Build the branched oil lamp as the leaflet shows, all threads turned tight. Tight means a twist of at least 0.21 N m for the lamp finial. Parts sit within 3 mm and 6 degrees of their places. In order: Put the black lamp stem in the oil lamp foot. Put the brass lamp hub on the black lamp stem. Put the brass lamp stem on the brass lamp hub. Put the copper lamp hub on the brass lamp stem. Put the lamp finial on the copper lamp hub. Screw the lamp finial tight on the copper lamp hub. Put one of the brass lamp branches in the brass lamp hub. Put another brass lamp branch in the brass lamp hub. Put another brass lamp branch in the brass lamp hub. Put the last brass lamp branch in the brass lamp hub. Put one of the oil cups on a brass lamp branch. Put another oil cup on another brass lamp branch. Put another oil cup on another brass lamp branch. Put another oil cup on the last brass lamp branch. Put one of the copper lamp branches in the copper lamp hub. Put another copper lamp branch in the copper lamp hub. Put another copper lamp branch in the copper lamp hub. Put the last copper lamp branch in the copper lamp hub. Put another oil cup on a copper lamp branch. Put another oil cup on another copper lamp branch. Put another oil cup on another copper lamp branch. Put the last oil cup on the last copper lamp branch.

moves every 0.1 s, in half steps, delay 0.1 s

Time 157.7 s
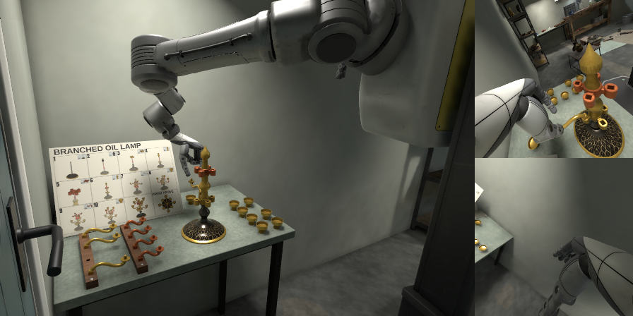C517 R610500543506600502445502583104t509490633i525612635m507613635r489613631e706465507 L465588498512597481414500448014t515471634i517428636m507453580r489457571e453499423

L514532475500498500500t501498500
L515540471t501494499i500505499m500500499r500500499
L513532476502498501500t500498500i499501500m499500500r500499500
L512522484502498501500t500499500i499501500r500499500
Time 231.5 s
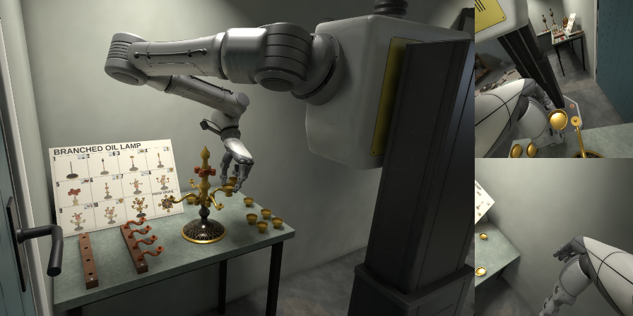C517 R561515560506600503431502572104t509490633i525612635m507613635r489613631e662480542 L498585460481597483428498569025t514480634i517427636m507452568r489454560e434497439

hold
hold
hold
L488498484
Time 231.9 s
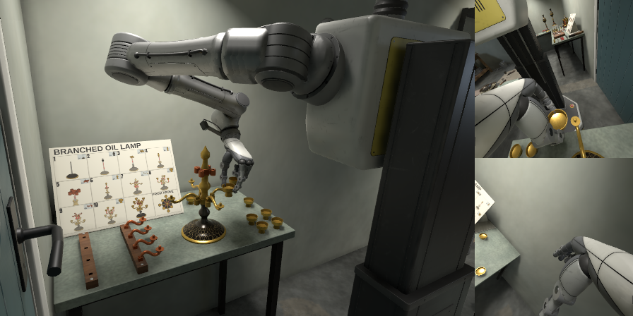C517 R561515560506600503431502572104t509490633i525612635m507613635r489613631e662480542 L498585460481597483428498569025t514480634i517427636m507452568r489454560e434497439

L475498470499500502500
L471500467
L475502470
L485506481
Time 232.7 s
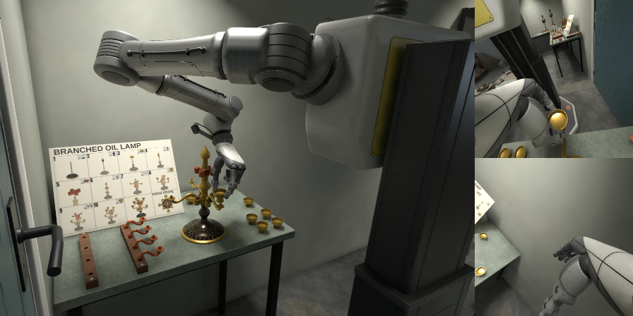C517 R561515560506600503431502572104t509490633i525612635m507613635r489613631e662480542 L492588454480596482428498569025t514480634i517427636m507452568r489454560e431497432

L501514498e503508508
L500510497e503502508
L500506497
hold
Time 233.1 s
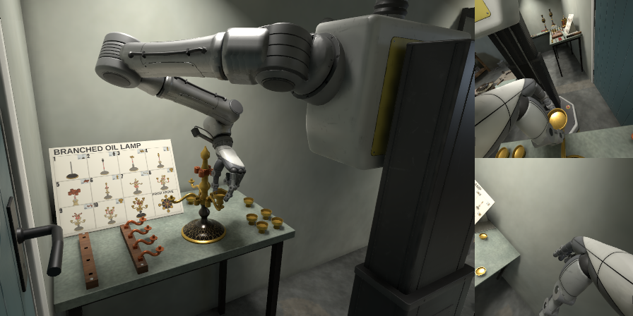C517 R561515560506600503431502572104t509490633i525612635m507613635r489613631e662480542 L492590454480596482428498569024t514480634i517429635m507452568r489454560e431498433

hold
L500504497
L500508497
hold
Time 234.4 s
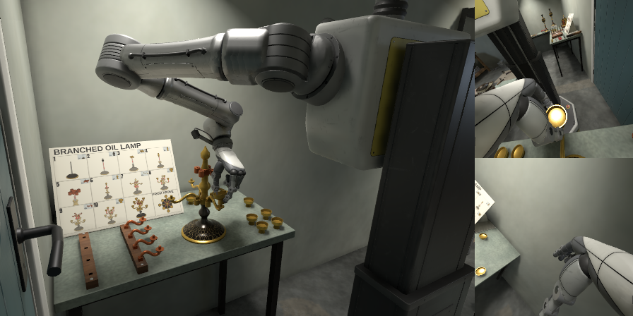C517 R561515560506600503431502572104t509490633i525612635m507613635r489613631e662480542 L492591454480596482428498569018t514475633i516432635m507452568r489454560e431499433

hold
L501494498502500501500
L501490498505500504500
L501490498511500512500
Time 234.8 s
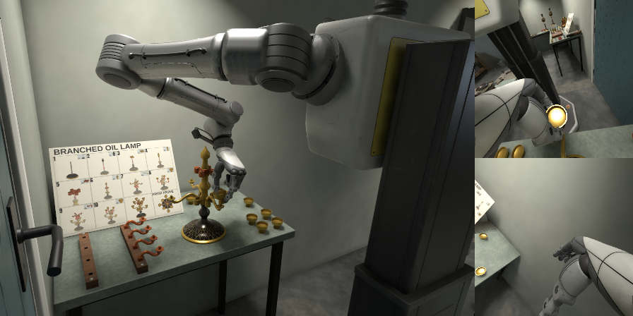C517 R561515560506600503431502572104t509490633i525612635m507613635r489613631e662480542 L492591454479596483428497569018t514475633i516432635m507452568r489454560e431499433

L503494497517500520500
L503496497519500524500
L504498498518500521500
L504498498512500513500
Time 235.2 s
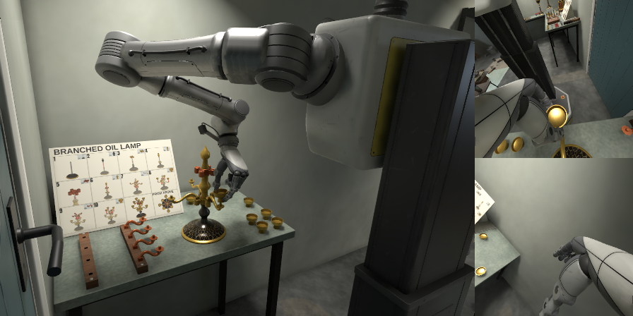C517 R561515560506600503431502572104t509490633i525612635m507613635r489613631e662480542 L492590454466594493429479568018t514475633i516432635m507452568r489454560e431497433

L503500497506500505500
hold
hold
L501500498498500506500
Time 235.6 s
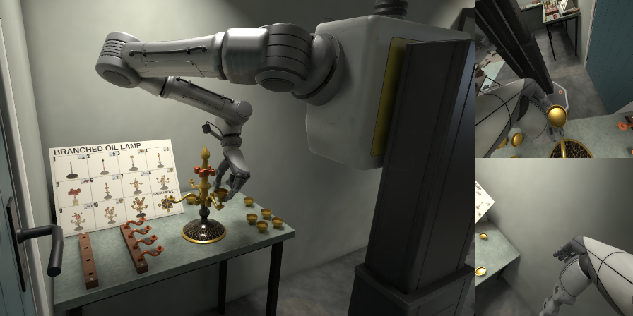C517 R561515560506600503431502572104t509490633i525612635m507613635r489613631e662480542 L492590454462593497430474567018t514475633i516432635m507452568r489454560e431498434

L501502498494500510500
L501504498494500510500
L501504498
L501504498
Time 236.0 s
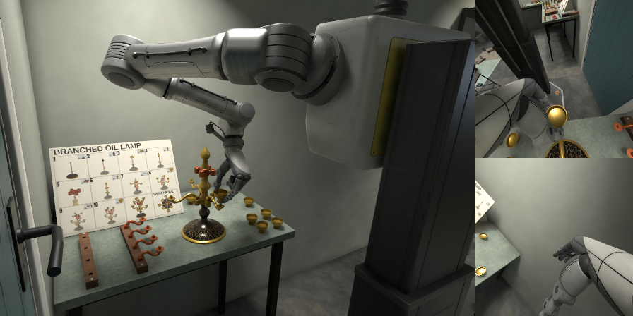C517 R561515560506600503431502572104t509490633i525612635m507613635r489613631e661480542 L492591454457590494432472567018t514475633i516432635m507452568r489454560e433499437

L500506497
L500508497t500490499i501509498
L500508497t500490499
L501508498t500490498
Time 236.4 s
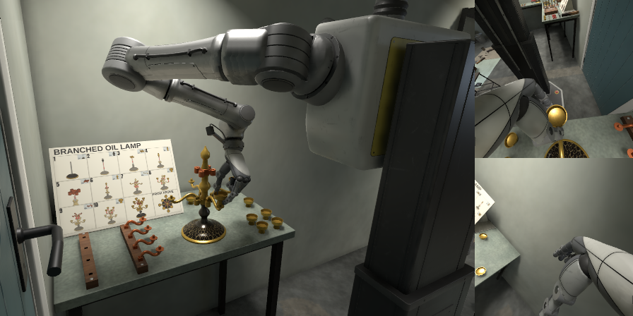C517 R561515560506600503431502572104t509490633i525612635m507613635r489613631e662480542 L492592454457590494432472567017t514475634i516431635m507452568r489454560e433500438

L501506498t500490498i501510497
L501504498t500491498
L500502497t500491498i502511497
Lt500491498
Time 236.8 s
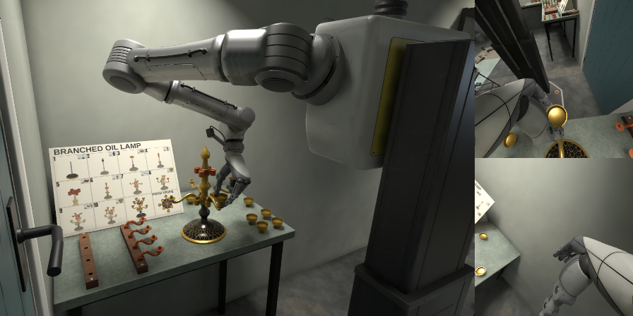C517 R561515560506600503431502572104t509490633i525612635m507613635r489613631e662480542 L492594454457590493432472567017t514475634i516431635m507452568r489454560e433501438

Lt500490498i502510498
Lt500490498
Lt500490498
Lt500490498i501510497
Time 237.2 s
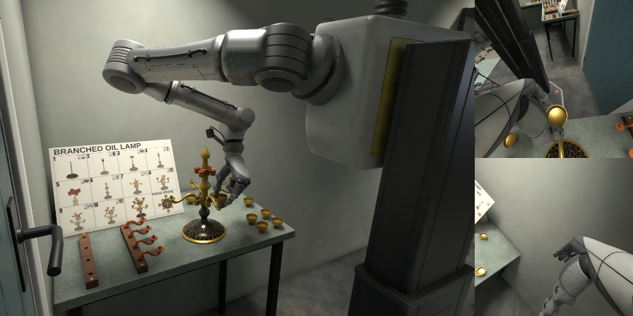C517 R561515560506600503431502572104t509490633i525612635m507613635r489613631e662480542 L492594454457590494432472567017t514475634i517432635m507452568r489454560e433501438

Lt500493499i501508498
Lt500498500i500503500
Lt500501500i500499500
L500496500
Lt500501500i500499500
hold
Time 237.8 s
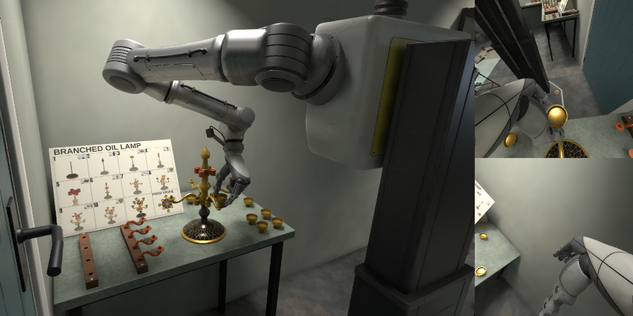C517 R561515560506600503431502572104t509490633i525612635m507613635r489613631e662481542 L492594454457590494432472567020t514477634i517429636m507452568r489454560e433501438

Lt499503500i500498500
Lt499506500i500492500m500501504r500501503
L503498500t498509500i500485499m500502507r500501506
L512490511t498510500i500484499m500502508r500501506
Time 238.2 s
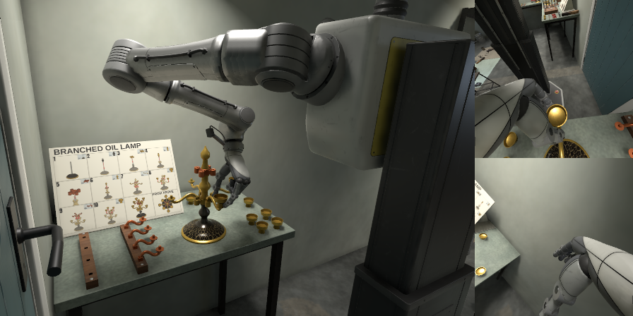C517 R561515560506600503431502572104t509490633i525612635m507613635r489613631e662480542 L492594455457590494432472567029t513482634i517421636m507453571r489455563e433501438

L524476527t499508500m500500507r500501506
L535456554500496500500t500504500i500496500m500499505r500501505
L537442580498488496500t500501500r500502504
L530444606493462481500t500498500m500500502r500501503
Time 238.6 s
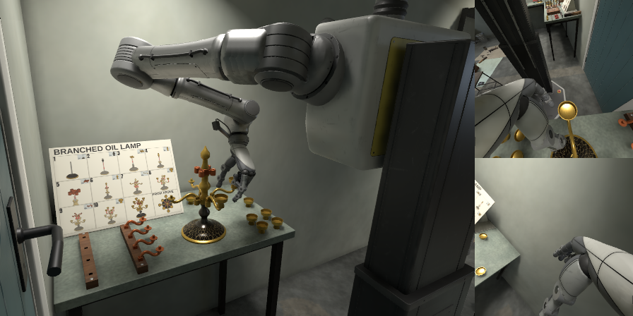C517 R561515560506600503431502572104t509490633i525612635m507613635r489613631e661481542 L497588462457590493430472566041t512489634i517411635m507453578r489456569e436499444

L518456625488436463500
L504478629488420444500e490526481
L497502625495414439500
L499526626504410453500
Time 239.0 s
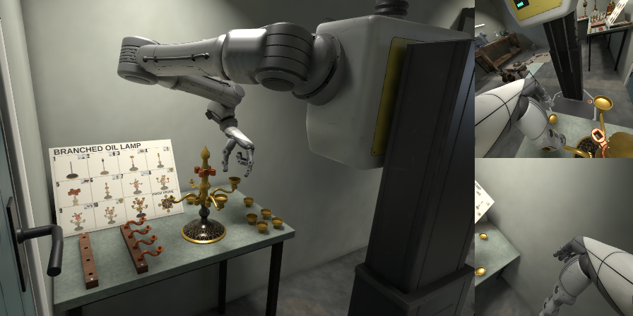C517 R561515560506600503431502572104t509490633i525612635m507613635r489613631e662480542 L502580487492596474405500530039t512487634i517411635m507453580r489457571e437498446

L506546627507408477500e504562493
L516562628503410503500e517530523
L524574625497416521500e537506561
L529586619493424526500e551500579
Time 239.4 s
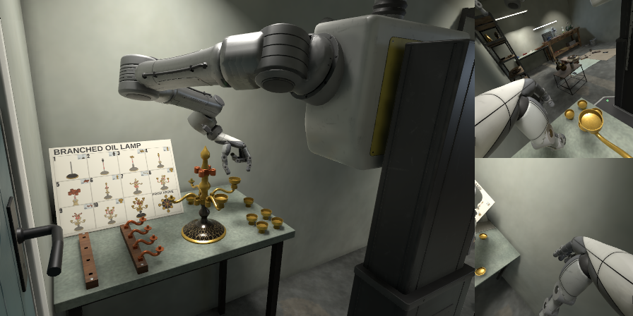C517 R561515560506600503431502572104t509490633i525612635m507613635r489613631e662480542 L505590513518596479406511469039t512487634i517411635m507453580r489457571e438508446

L531594610494432522500e565510589
L527598587499448513500e563530571
L521592564503464505500e557546553
L515578532504480501500
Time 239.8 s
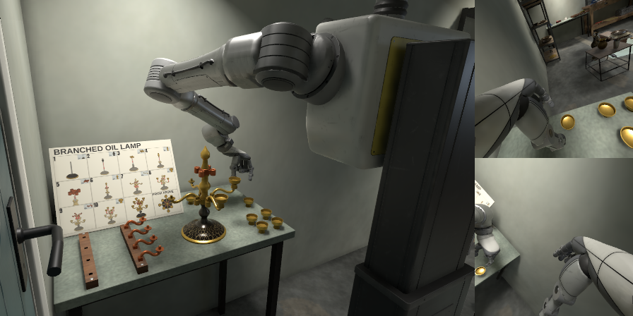C517 R561515560506600503431502572104t509490633i525612635m507613635r489613631e662480542 L511609534515597480426498433039t512487634i517411635m507453580r489457571e449510462

L509556511
L504530498
L501512496503500503500
L500500497
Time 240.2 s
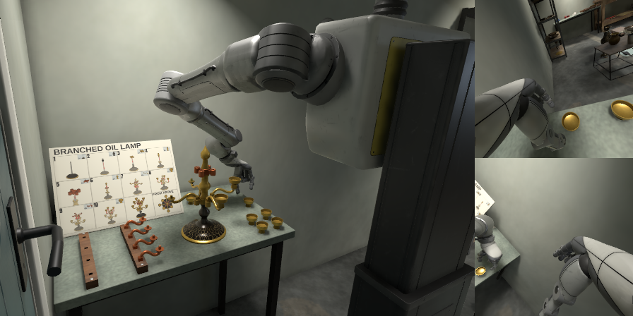C517 R561515560506600503431502572104t509490633i525612635m507613635r489613631e662480542 L513619538516597483430499429039t512487634i517411635m507453580r489457571e455518465

hold
hold
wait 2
L498498496
hold
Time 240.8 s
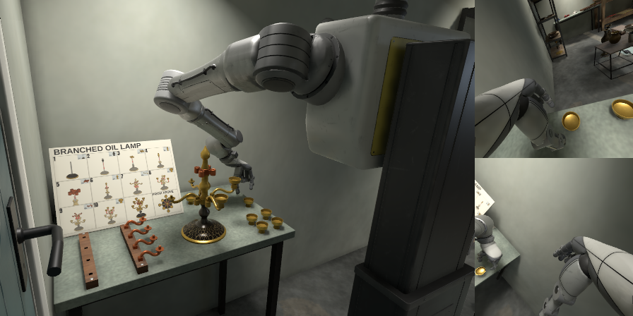C517 R561515560506600503431502572104t509490633i525612635m507613635r489613631e662480542 L513619538516597483430499429039t512487634i517411635m507453580r489457571e455517466

hold
hold
L509516487i499504500
L518534476t500498500i499505500
L524542473i500505500
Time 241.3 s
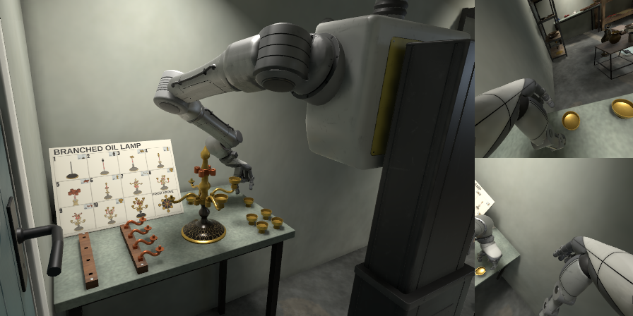C517 R561515560506600503431502572104t509490633i525612635m507613635r489613631e662480542 L513621536515597483430499429038t512487634i516413635m507453580r489457571e456519466

L520534477500500500500i500505500
L513522485t500498500i500505500
L506512490i500505500
Lt500498500i500505500
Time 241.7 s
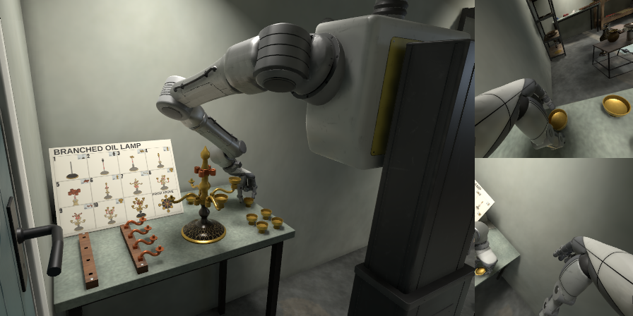C517 R561515560506600503431502572104t509490633i525612635m507613635r489613631e662480542 L517627533516597483430498429033t513485634i516419635m507453580r489457571e457522466

Lt500497500i500505500
Lt501496500i500505500
Lt501496500i500505500
Lt501495500i500505500
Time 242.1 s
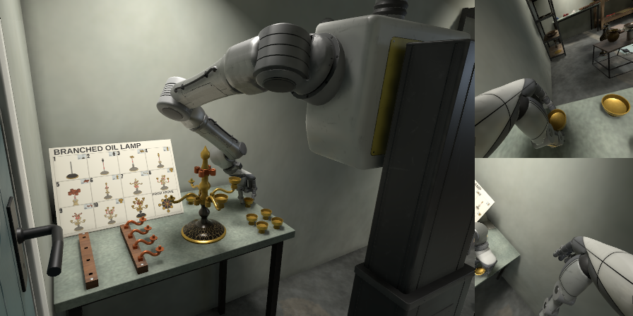C517 R561515560506600503431502572104t509490633i525612635m507613635r489613631e662480542 L517628533516597483430499429028t513482634i516424635m507453580r489457571e457522466

Lt500499500i500501500
Lt500495499i501505499r500500499
Lt500491499i501509498m500500497r500500497
L501494496t501488498i502512497
L503488497t500489498m500500496r500500497
L501480498t501487498i502513497m500500497r500500497e500488506
